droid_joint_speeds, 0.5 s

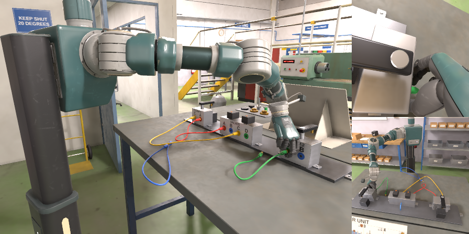R joints 85 49 -112 58 -96 80 -36, 588 -451 59, 24 16 -96, -61 -74 -28, 28, tips 12 26 124, 24 69 125, 6 69 125, -10 40 64, -21 39 58. Torso joints 806. Base. Camera -295 -661 415, 73 63 -26, 65 -76 -2

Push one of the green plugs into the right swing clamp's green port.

[0.07, 0.15, -0.16, 0.58, -0.50, -0.10, 0.72, 0.69, 0.004, -0.001, 0.001, 0.000, 0.000, 0.000, -0.001, -0.002, 0.000, 0.000, 0.000, 0.000, -0.001, 0.000, 0.002, 0.000, 0.000, 0.000, 0.000]
